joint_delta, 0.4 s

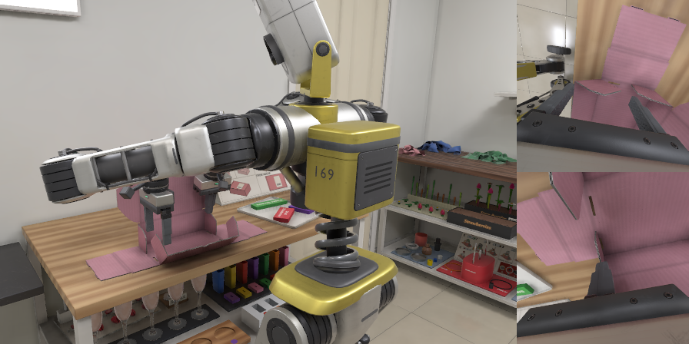R joints 96 15 -118 90 80 -61 83, 494 -46 82, 26 -1 -97, 6 100 0, 0. L joints 70 49 -83 112 75 -88 -32, 398 185 92, 0 -1 -100, 100 -7 0, 100. Torso joints 431. Base. Camera -508 647 505, 72 -65 -24, -67 -74 1

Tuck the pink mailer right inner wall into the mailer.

R486495493485492511498500 L496474498446492505472500 B500500500
